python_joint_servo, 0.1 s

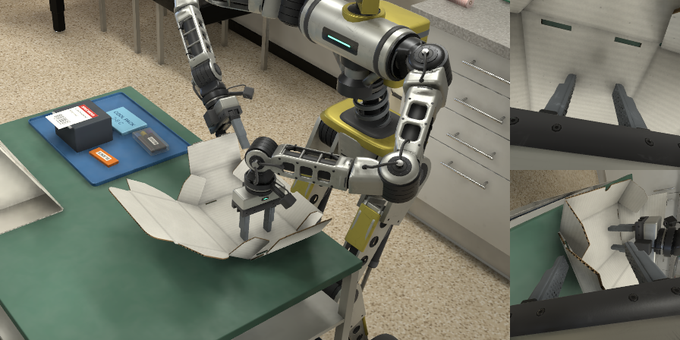R joints 102 54 -131 124 118 -12 41, 358 -64 104, 12 78 -62, 5 62 78, 80. L joints 62 32 -76 94 67 -88 -37, 443 117 15, 0 -3 -100, 99 -10 0, 52. Torso joints 400. Base. Camera 1344 1138 1093, -55 -63 -56, -77 63 4
right.servo_j([1.774, 0.939, -2.282, 2.167, 2.067, -0.213, 0.714])
right.gripper.move(0.080)
left.servo_j([1.074, 0.555, -1.332, 1.642, 1.171, -1.539, -0.639])
left.gripper.move(0.052)
torso.move(0.400)
base.move(0.000, 0.000, 0.000)

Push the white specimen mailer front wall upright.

right.servo_j([1.911, 0.896, -2.422, 2.241, 1.902, -0.163, 0.929])
left.servo_j([1.054, 0.556, -1.339, 1.628, 1.163, -1.512, -0.649])
torso.move(0.398)
